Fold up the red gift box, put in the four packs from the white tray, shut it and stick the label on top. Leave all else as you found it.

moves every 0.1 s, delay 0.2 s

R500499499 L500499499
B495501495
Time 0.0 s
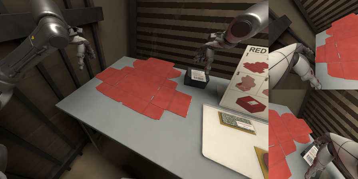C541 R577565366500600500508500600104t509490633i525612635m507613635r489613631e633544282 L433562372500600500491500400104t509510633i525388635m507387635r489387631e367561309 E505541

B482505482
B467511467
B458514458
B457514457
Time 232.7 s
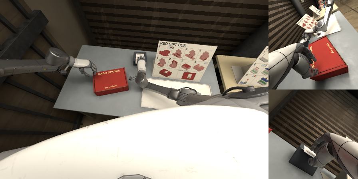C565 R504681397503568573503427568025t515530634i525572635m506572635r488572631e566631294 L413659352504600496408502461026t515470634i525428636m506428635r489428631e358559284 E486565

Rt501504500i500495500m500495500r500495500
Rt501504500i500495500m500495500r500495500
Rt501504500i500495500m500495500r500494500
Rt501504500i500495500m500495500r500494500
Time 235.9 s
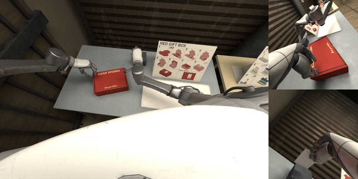C565 R490652392498568573498427568000t518544633i525557635m507558634r489554631e568631294 L413659352504600496408502461026t515470634i525428636m506428635r489428631e358559284 E486565

R463499467499495500500t497505498e479507491
R463498467500495501500t497506498e479506491
R463498466500495501500t497506498e478506492
R462499466500495500500t496506498m500497498e477506492
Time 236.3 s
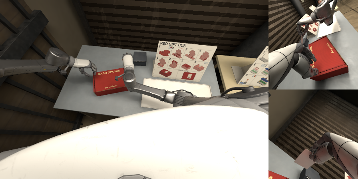C565 R473651378493568573493427568000t518544633i525557635m506558634r489554631e560634289 L413659352504600496408502461026t515470634i525428636m506428635r489428631e359559284 E486565

R463498467500495500500t496506498e476505492
R463498467500495500500t496505498e476503491
R466500469500496500500t496505498e477502492
R470503472500496500500t496506498
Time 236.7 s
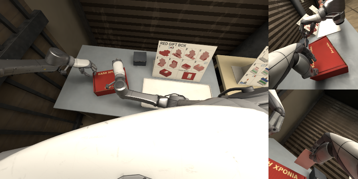C565 R457651364488568572489427567000t518544633i524557635m506558634r489554631e550637285 L413659352504600496408502461026t515470634i525428636m506428635r489428631e359559284 E486565

R481509482t496506498
R494515490t496506498 L503499499t500501500i500499500m500499500r500499500
R502517490499499501500t496506498 L507500500500501500500t500503500i500497500m500497500r500497500
R505515485t496506498 L514502502
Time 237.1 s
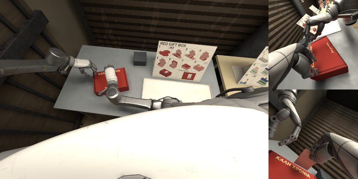C565 R448655356486568572486427567000t518544633i524557635m506558634r489554631e544637282 L414659352504600496408502461026t515470634i525428636m507428635r489428631e359559285 E486565

R506514482t496506498 L525505504
R505515483t496506498 L535508506
R504517485t496506498 L540510507
R504518487t496506498i500496499 L541510507
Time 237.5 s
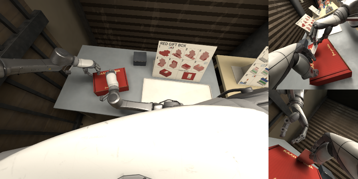C565 R449662350485568571486427567000t518544633i524557635m506558634r489554631e546639278 L423662355504600496408502462032t515473634i525425636m507425636r488425631e363562289 E486565

R504519489t496506498 L541510507
R503519491t496506498 L540510507
R502514494t496506498m500497499 L536511506
R501508496t496506498 L530512505
